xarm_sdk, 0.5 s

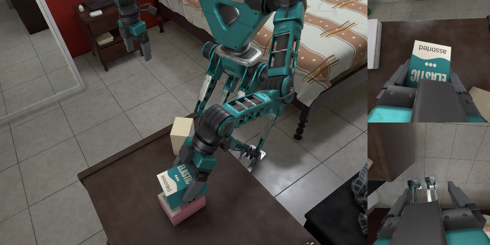R 430 -150 211, 0 0 -100, 0 -100 0, 94. L 684 308 109, 60 -12 -79, -38 -91 -15, 84. Camera 903 611 749, -44 -52 -73, -69 72 -10
right.set_servo_cartesian([429.8, -149.7, 211.2, 180.0, 0.0, 0.0])
right.set_gripper_position(850)
left.set_servo_cartesian([684.4, 308.5, 109.1, -169.5, -36.3, -28.8])
left.set_gripper_position(758)

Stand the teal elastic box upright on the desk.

right.set_servo_cartesian([429.7, -149.8, 211.2, 180.0, 0.0, 0.0])
left.set_servo_cartesian([665.3, 309.5, 131.8, -155.4, -26.0, -51.5])
left.set_gripper_position(742)
